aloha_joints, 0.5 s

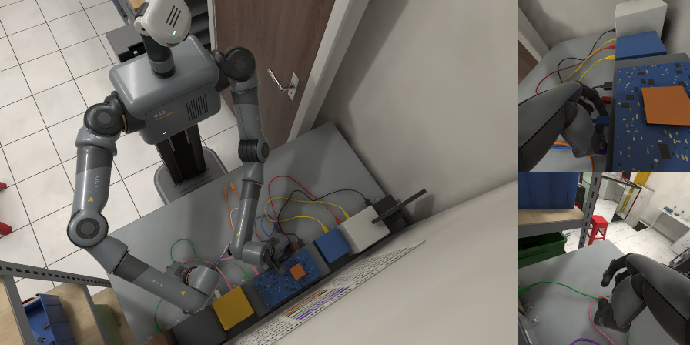R joints 73 52 -87 69 -94 104 12, 527 -281 128, 16 -20 -97, -91 -41 -6, 10, tips 17 28 107, 26 65 109, 6 44 75, -13 40 66. L joints 47 -2 -41 46 5 -104 163, 630 97 40, 35 3 -94, 42 -90 13, 0, tips 9 -37 107, 25 -59 110, 6 -45 63, -14 -43 56. Torso joints 766. Base. Camera 674 -150 1342, -26 25 -93, 53 84 7
[0.828, -0.028, -0.724, 0.801, 0.089, -1.808, 2.854, 0.00, 0.009, -0.037, 0.107, 0.025, -0.059, 0.110, 0.006, -0.045, 0.063, -0.014, -0.043, 0.056, 1.269, 0.904, -1.520, 1.205, -1.635, 1.818, 0.211, 0.10, 0.017, 0.028, 0.107, 0.026, 0.065, 0.109, 0.006, 0.044, 0.075, -0.013, 0.040, 0.066, 0.766, 0.000, 0.000, 0.000]

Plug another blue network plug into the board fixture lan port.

[0.907, -0.042, -0.767, 0.679, 0.166, -1.743, 2.859, 0.00, 0.022, -0.062, 0.090, 0.023, -0.032, 0.088, 0.006, -0.045, 0.063, -0.013, -0.043, 0.056, 1.268, 0.893, -1.521, 1.184, -1.636, 1.818, 0.199, 0.11, 0.017, 0.028, 0.108, 0.025, 0.065, 0.108, 0.006, 0.044, 0.075, -0.013, 0.041, 0.066, 0.766, 0.000, 0.000, -0.001]
